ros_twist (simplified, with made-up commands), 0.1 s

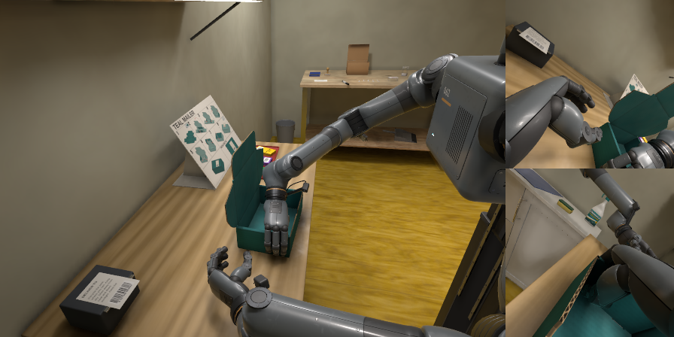R 499 89 906, -3 26 -96, -10 96 27, 3, tips 18 39 122, 25 60 124, 6 57 123, -13 56 120. L 591 216 991, 0 -99 -13, -100 -1 7, 39, tips 17 -20 123, 26 -75 125, 6 -76 124, -15 -76 121. Base. Camera 417 685 1506, 22 -85 -49, -97 -22 -4

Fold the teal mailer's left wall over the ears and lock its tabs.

right_twist: {linear: {x: 0.000, y: 0.000, z: 0.000}, angular: {x: 0.00, y: 0.00, z: 0.00}}
right_gripper: {position: 0.000}
right_thumb: {thumb_x: 0.000, thumb_y: 0.000, thumb_z: 0.000}
right_index: {index_x: 0.000, index_y: 0.000, index_z: 0.000}
right_middle: {middle_x: 0.000, middle_y: 0.011, middle_z: 0.005}
right_ring: {ring_x: 0.000, ring_y: 0.000, ring_z: 0.000}
left_twist: {linear: {x: 0.000, y: 0.000, z: 0.000}, angular: {x: 0.00, y: 0.00, z: 0.00}}
left_gripper: {position: 0.040}
left_thumb: {thumb_x: 0.000, thumb_y: 0.000, thumb_z: 0.000}
left_index: {index_x: 0.000, index_y: 0.000, index_z: 0.000}
left_middle: {middle_x: 0.000, middle_y: 0.000, middle_z: 0.000}
left_ring: {ring_x: 0.000, ring_y: 0.000, ring_z: 0.000}
cmd_vel: {linear: {x: 0.000, y: 0.000}, angular: {z: 0.00}}
